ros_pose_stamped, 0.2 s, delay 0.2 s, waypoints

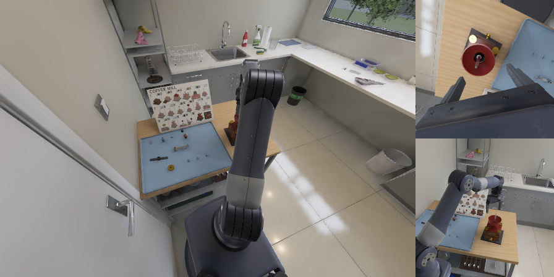R 545 -304 246, -2 0 -100, -57 82 0, 97. Base. Camera 12 123 748, 60 -24 -76, -38 -93 0
pose: {position: {x: 0.5451, y: -0.3045, z: 0.2464}, orientation: {x: 0.300, y: -0.954, z: 0.000, w: 0.008}}
gripper: {position: 0.0967}
base: {forward: 0.0000, left: 0.0000, turn_left: 0.000}

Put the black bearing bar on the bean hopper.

pose: {position: {x: 0.5470, y: -0.1866, z: 0.2202}, orientation: {x: 0.341, y: -0.940, z: 0.000, w: 0.008}}
gripper: {position: 0.0387}
base: {forward: 0.0000, left: -0.0002, turn_left: 0.000}
